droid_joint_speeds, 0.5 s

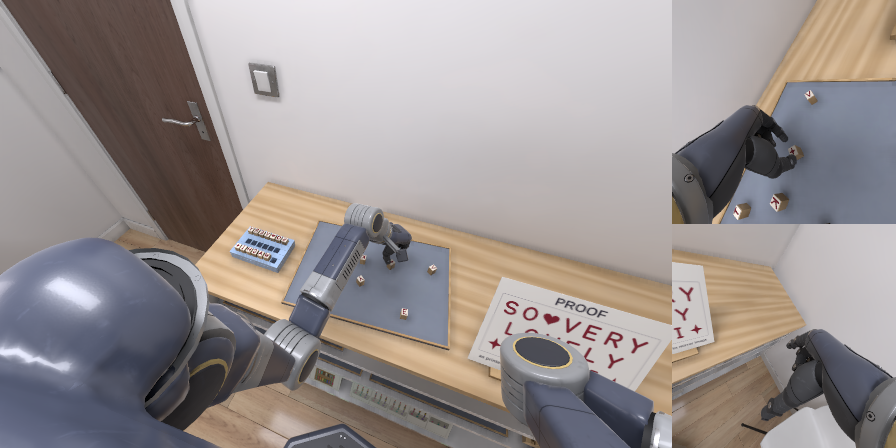R joints -13 59 71 127 -42 -99 -46, 334 -445 256, 0 0 -100, 68 -73 0, 72, tips 15 -12 123, 15 106 124, 6 44 75, -10 40 66, -22 39 60. L joints -3 26 5 76 14 -69 -27, 583 151 58, 0 0 -100, -91 41 0, 13, tips 15 -27 125, 15 -67 126, 6 -43 74, -10 -41 66, -22 -39 59. Torso joints 640. Base. Head 32 47. Camera 102 42 701, 58 36 -73, 53 -85 0

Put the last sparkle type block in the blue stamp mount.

[0.00, 0.00, 0.00, 0.00, 0.00, 0.00, 0.00, 0.25, 0.000, 0.000, 0.000, 0.000, 0.000, 0.000, 0.000, 0.000, 0.000, 0.000, 0.000, 0.000, 0.000, 0.000, 0.000, 0.00, 0.01, 0.00, -0.01, 0.00, 0.00, -0.01, 0.87, 0.000, 0.000, 0.000, 0.000, 0.000, 0.000, 0.000, 0.000, 0.000, 0.000, 0.000, 0.000, 0.000, 0.000, 0.000, 0.000, 0.000, 0.000, 0.000, 0.00, 0.00]
